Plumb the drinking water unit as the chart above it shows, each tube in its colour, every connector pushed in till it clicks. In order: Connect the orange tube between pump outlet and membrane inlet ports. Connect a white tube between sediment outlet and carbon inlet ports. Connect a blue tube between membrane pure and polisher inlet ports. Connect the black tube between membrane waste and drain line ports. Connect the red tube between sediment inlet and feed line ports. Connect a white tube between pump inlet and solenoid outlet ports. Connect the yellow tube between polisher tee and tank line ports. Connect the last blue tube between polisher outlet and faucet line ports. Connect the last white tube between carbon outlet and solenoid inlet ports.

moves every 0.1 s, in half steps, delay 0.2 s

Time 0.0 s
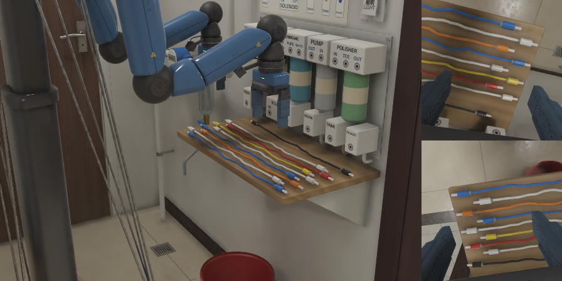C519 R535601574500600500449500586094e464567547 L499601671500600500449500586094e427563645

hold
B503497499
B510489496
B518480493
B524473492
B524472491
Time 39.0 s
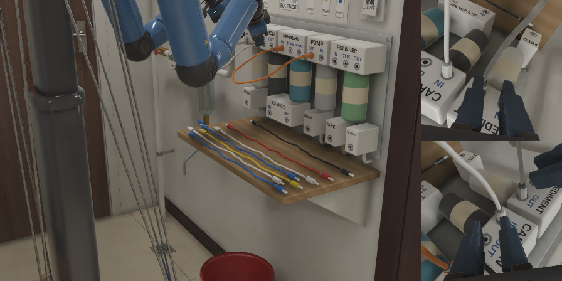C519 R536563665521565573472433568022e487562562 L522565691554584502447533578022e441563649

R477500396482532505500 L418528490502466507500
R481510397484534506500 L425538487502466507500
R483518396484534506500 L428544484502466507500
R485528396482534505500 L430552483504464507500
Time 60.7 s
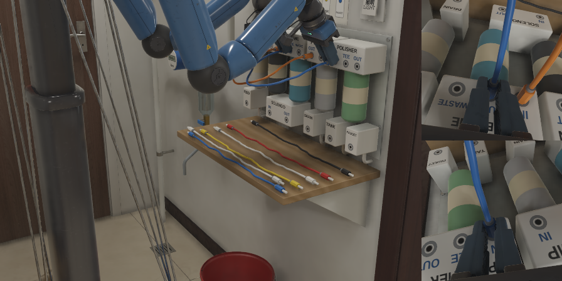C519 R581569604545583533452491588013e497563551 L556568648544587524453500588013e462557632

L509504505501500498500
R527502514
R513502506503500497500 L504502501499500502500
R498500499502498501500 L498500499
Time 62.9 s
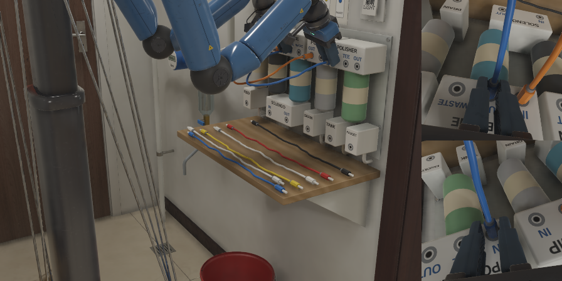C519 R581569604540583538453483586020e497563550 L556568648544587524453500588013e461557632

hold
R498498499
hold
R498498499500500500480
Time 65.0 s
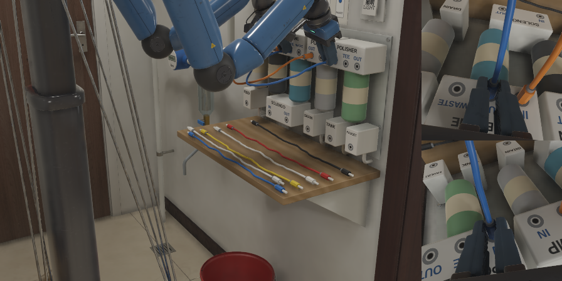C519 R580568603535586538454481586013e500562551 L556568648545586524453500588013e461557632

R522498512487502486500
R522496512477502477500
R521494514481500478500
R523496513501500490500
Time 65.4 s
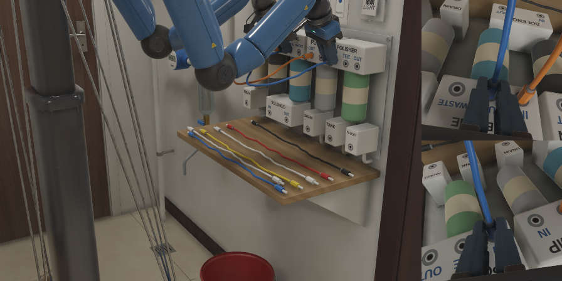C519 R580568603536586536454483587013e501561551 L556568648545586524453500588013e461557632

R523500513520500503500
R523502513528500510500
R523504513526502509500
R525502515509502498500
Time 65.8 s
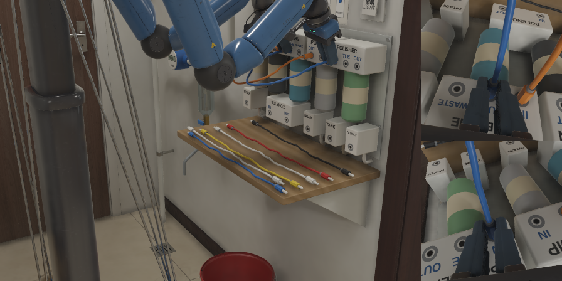C519 R580568603535586537453482587013e501561552 L556568648545586524453500588013e461557632

R525500515488502484500 L509502505
R525500515477502477500
R525498515479502480500
R525500515498500491500
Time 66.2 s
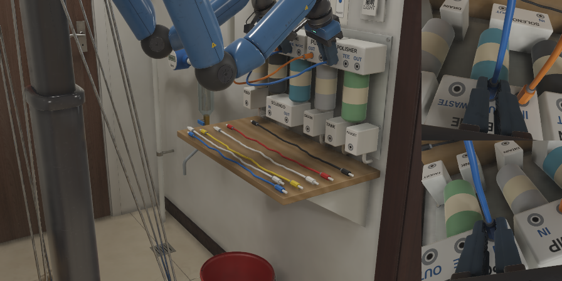C519 R580568603536586536454483587013e501561551 L556568648545586524453500588013e461557632

R525500515518500501500
R527500516520500501500
R529500516 L511504505
hold
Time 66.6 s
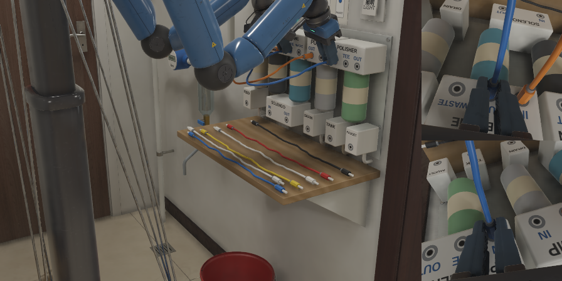C519 R580568603536586535453484587013e501561552 L556568648545586524453500588013e461557632

R527500516
R512500508503502497500 L506502502
R498498499501500498500 L500500500499500502500
R494498498500500500500 L498498499
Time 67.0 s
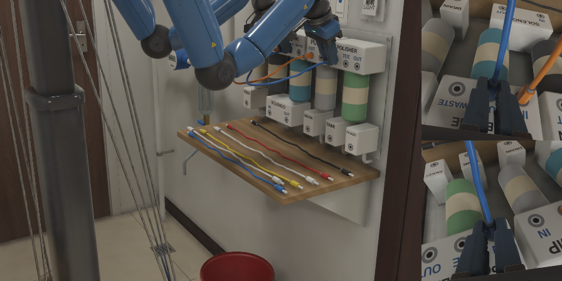C519 R580568603535586536453483587013e501561552 L556568648545586524453500588013e461557632

hold
hold
R496498501500500500510 L499500502501500498510
R496498501500500500509 L499500502501500498509
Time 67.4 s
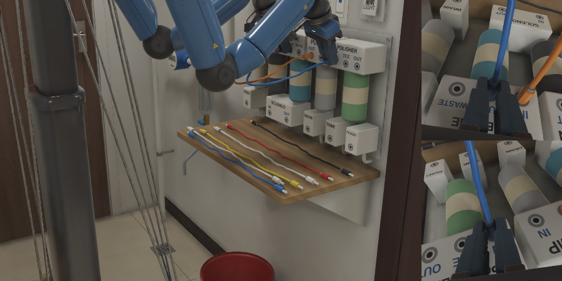C519 R580568603535586536453483587013e500562551 L556568648544587524453500588013e461558632

hold
hold
L498500499
hold
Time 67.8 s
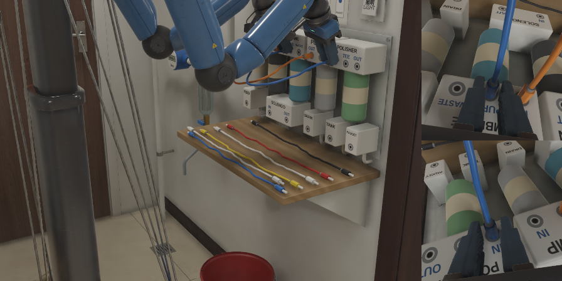C519 R579568603536586536453483587023e500562551 L556568648545586524453500588022e461558632

R501498498 L499498498
R496484491 L485484494
R490470483501500498500 L466470488501500498500
R484466475 L437468480503502497500
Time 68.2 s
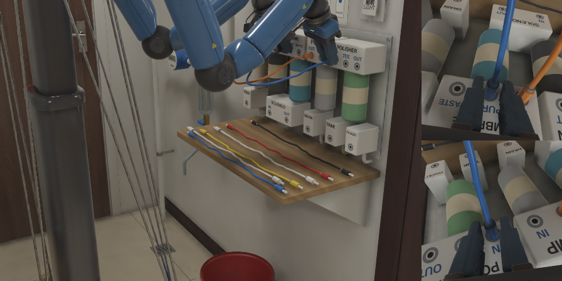C519 R579568603535586536453483587022e500562551 L556568647545586524453500588022e461558632

R483472470501500496500 L409476475504502495500
R487482472499500496500 L397494474503500490500
R491492473499500496500 L394514477503500488500
R495500474500502494500 L400532481505502489500
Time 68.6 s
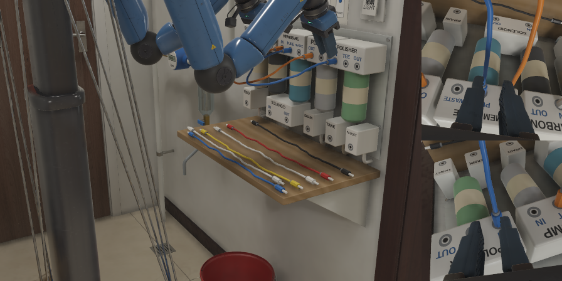C519 R577562598537585537453483587022e499562550 L543562644547585525454500589022e452561630

R497508474500502494500 L406548487505502489500
R497514474500500494500 L413562491505500489500
R499518475500500494500 L422572497505500489500
R500526477498500491500 L434582507506500487500
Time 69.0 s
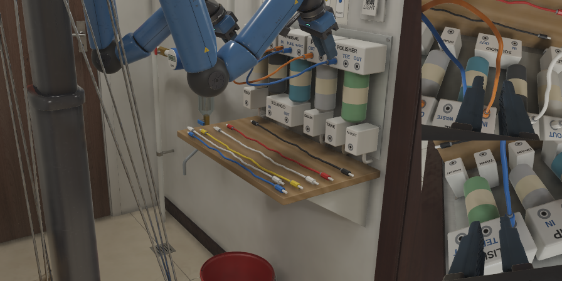C519 R576562592541584536453486587022e496564547 L519570639556578527454501589022e424567630

R502536478498502491500 L444590516506500487500
R504550476500502494500 L457594528505500489500
R508560477500500494514 L471594538505500489514
R512570480500500492500 L485594548505498491500
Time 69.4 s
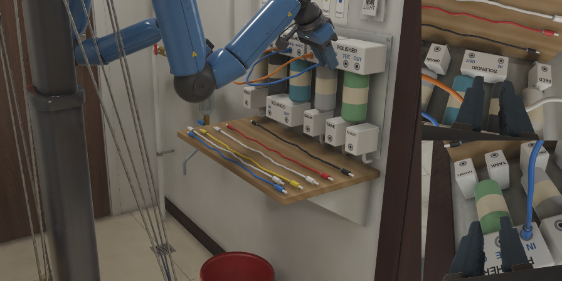C519 R576569587546581535453489587022e488566543 L505589641563572531454502589022e394563635

R512578480500500492500 L495592557506498493500
R514586481498502491500 L507588564506500493500
R514588485498502491500 L518580571504500493500
R513588489500500492500 L529572576504498493500
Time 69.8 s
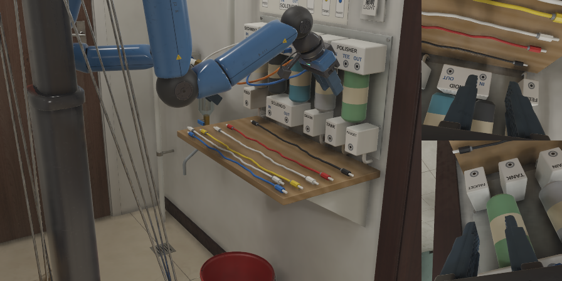C519 R578585582551579535452492587036e478567539 L502609653567566534454501589036e384560630

R513590491500500492500 L538564581504498495500
R514588495500502492500 L551552585503500497500
R515586498498502491500 L561540585
R514582502498500491500 L567526581
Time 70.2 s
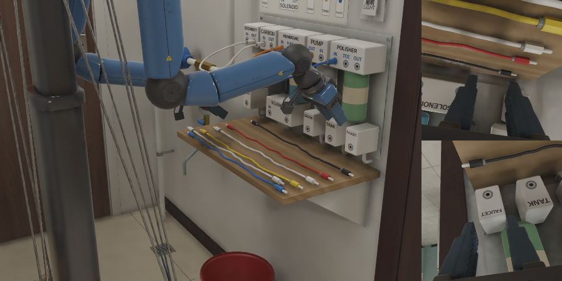C519 R581605580556575535452495588036e472567537 L509625669569562536453501588036e394563622

R512576503500500492500 L569514573501498502500
R510564503500500494500 L565504557499498504500
R508552502499500496500 L553498542498500506500
R506538502499500496500 L538496529498500506500
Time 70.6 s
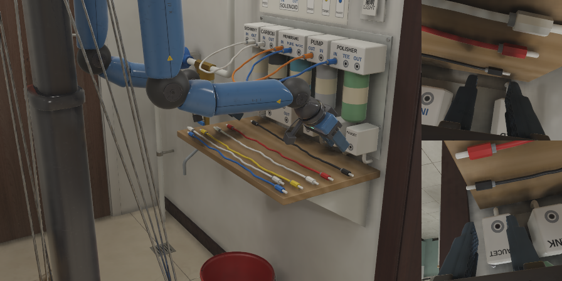C519 R584623580560572534453498588036e473567537 L523630686569562537453500588036e414567628

R504524501 L526496520498498506500
R500512500 L514498510
L506498502500500500500
hold
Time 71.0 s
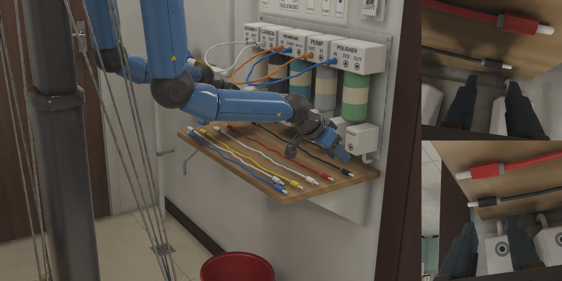C519 R585630580562571534453500588036e475567537 L531630692566565536452500588036e425567633

hold
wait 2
R502500501 L499500502
hold
hold
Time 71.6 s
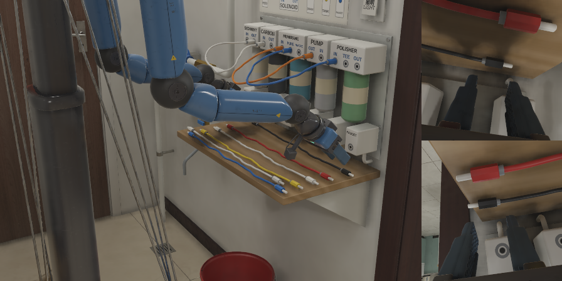C519 R585630580562571534453500588036e475567537 L531630691567565536453500588036e426567634

hold
R505504504 L507500491500500500496
R511510505 L518500480500500500488
R517516507 L531504471
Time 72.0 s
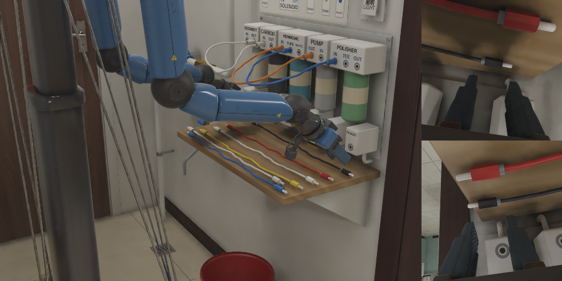C519 R585630580562571534453500588036e476567537 L532630692567565536453500588036e426567634

R522522510 L540508468500500500486
R524524511 L542516483
R524522511 L540524499
R518520509 L533528509
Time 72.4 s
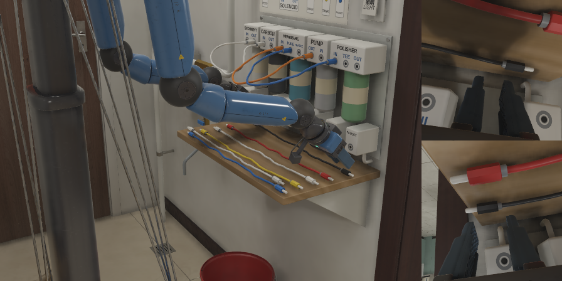C519 R589635582562571534453500588036e480567539 L539632686567565536452500588022e429567635

R514516508 L527526514
R511512507 L523522515
R509512505 L518516509
R509510505 L513512506
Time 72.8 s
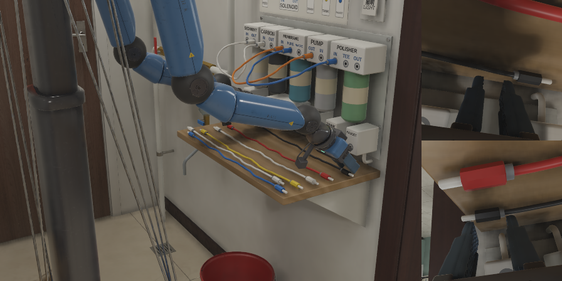C519 R594639584562571534453500588036e487566541 L546638688567565536452500588022e439565638

R508506502 L507508504
R500502500 L496504499
R493500496 L484502491
R487498494 L473500486
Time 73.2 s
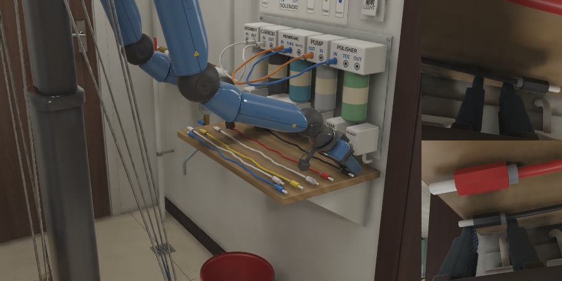C519 R595641585562571534453500588036e490565542 L548640689567565536453500588022e444563641

R484498491 L469498483
R482498489 L466500480
R482500489 L466500480
R484500491 L466498482
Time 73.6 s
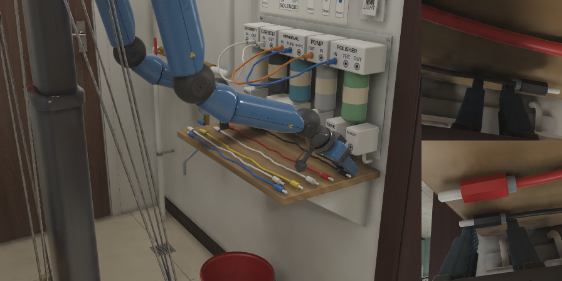C519 R592641584562571534453500588036e487566542 L542640686567565536452500588022e439565638

R485500494 L469498483
R489500495 L475500485
R491498495 L480498488
R495482496 L487482494
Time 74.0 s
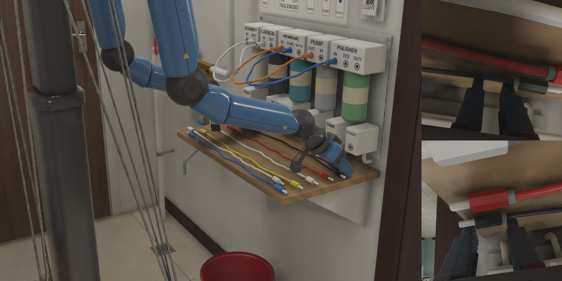C519 R589640582562571534453500588036e483567540 L535640682566565536453500588022e430567635

R495466495500502500500 L490468497501498498500
R481466485501510502500 L477468492502492494500
R466474474503520505500 L459478482505486491500
R449482461504528507500 L440484475505478489500
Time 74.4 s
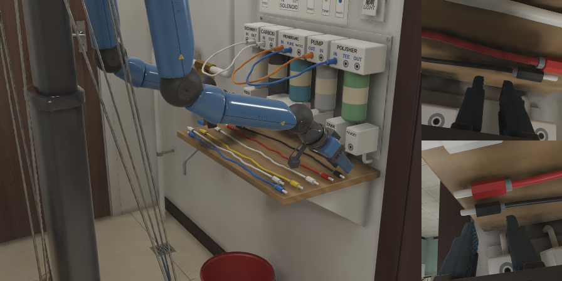C519 R587636581562571533454500589036e480567539 L532636681567565537451500587022e425567633

R439488452504532507486 L429488472503472488500
R436492447504534509500 L423490470500468494500
R440494448506534510500 L423492472497466497500
R444496454506534510500 L429492478494464498500
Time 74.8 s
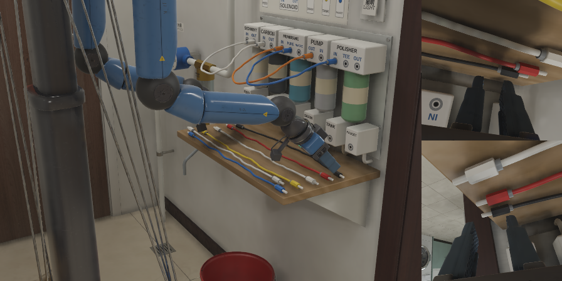C519 R576632572564574521474495596036e467567535 L518633675563559550437502577022e412567629

R450498457504534509500 L437492480491464502500
R458498464504534507500 L447494483491466502500
R468498473506534508500 L458498488489466501500
R479500480508532510500 L469498491489466501500
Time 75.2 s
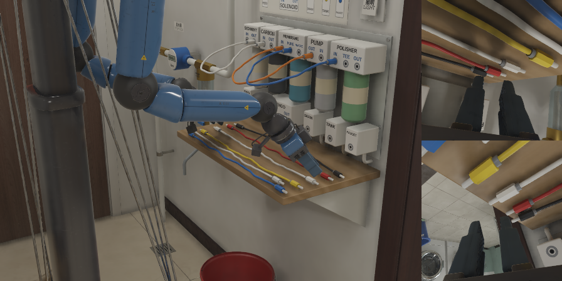C519 R564631562562578508500490600022e456566530 L503630670548562562419505558022e401565629

R487502486507532512500 L481498495489466501500
R492502492507534512500 L488500499488466499500
R497502495507532512500 L494500500488466499500
R498502499509532513500 L497500503488466499500
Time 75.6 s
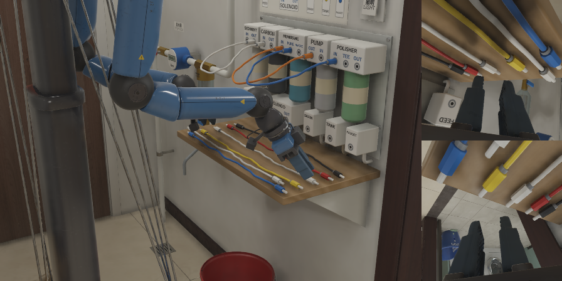C519 R559631558558582498522486597022e454565529 L497630668534566567408508538022e402566631

R501502502508532515500 L501500504490466499500
R509502507508532515500 L509500511490466499500
R517500513507532512500 L519500515487468501500
R525502521503532511500 L530502525487468503500
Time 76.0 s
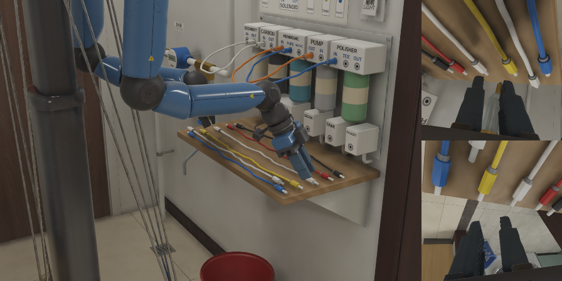C519 R559632557546588489550484585022e459566531 L497630669515572568401512509022e410567631

R535504530497532510500 L543504533488468505500
R546504538493534509500 L554504538486470506500
R552502545490534508500 L562504540486472506500
R555500550488530505500 L564504540486474506500
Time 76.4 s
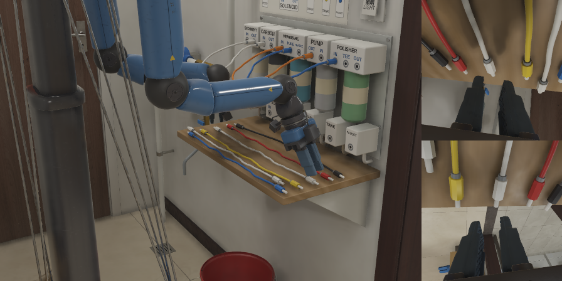C519 R566633563536591480570488570022e472567537 L504631675497578562402509484022e426567631

R554500552487526503500 L562504538486476505500
R547498546485520500500 L552504531487480503500
R537496539487516501500 L541502524489484501500
R527496530492512500500 L529500516492490500500
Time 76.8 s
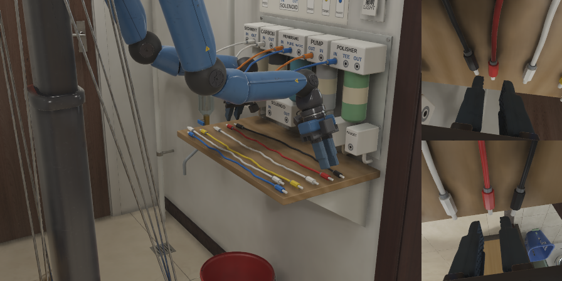C519 R578633573526589464584497553022e494564550 L518632684482584551407502464022e450562637

R517496521494508500500 L520498510496494499500
R508498508 L509500505498496499500
hold
hold
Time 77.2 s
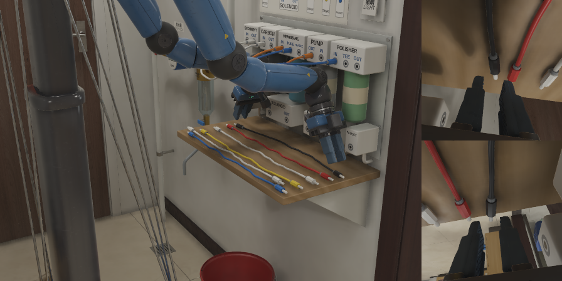C519 R583633579523587456588500547022e507557561 L524632687479586546409500458022e462556641

hold
hold
hold
R499512502500498500500 L501510498500496500500
R501524502500496500503 L501522496500490500503
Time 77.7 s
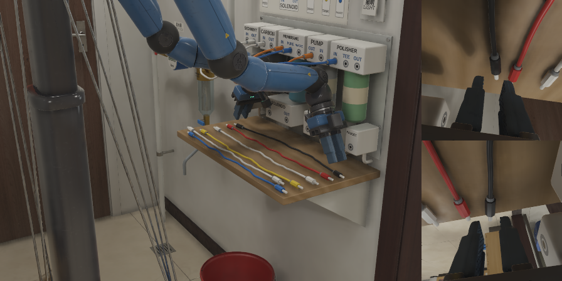C519 R583632579523587456588500547022e507556561 L524632687478587545410500457022e463556642

R502532501501494498500 L501530496500490500500
R502534501 L501532498500492500500
R500528500500498500500 L500528500
R499516502 L500518500
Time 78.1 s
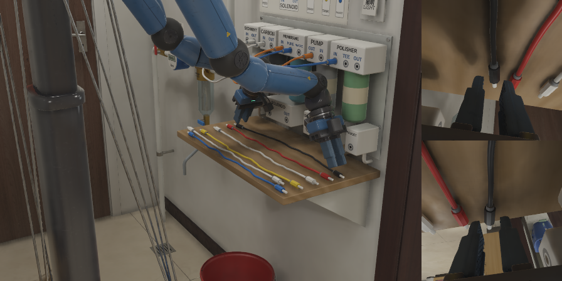C519 R583637579525587457587500549022e509556562 L524637687476586544412500452022e467553643

R499508502 L498508499
hold
hold
R499500498500500500475 L500498500500500500475
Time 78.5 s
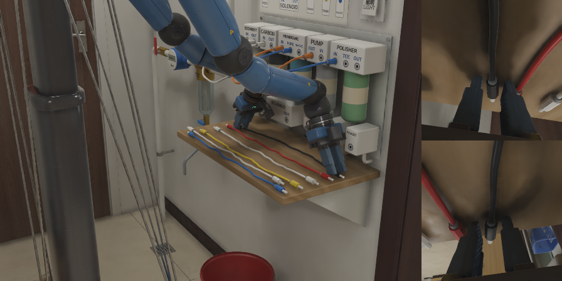C519 R584641580525587457587500550025e511554564 L524641687475586544413500451025e472550644

hold
L500500500
hold
hold
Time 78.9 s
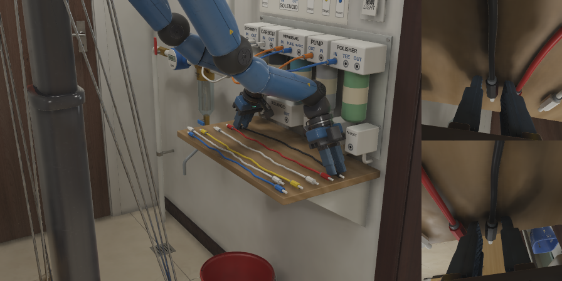C519 R583642579525587457587500550025e510554564 L524641687475586544413500451025e471550644

hold
hold
hold
R500484500 L501486498
R501468496 L502470494
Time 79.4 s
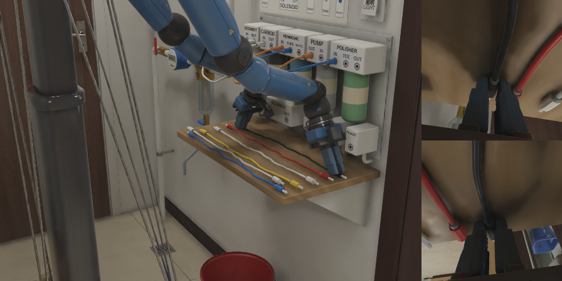C519 R583642579525587457587500550013e511554564 L524641687475586544413500451013e471550644

R507462475 L508462477
R509464453 L510464455
R487474440 L489474441
R459486437 L459484437
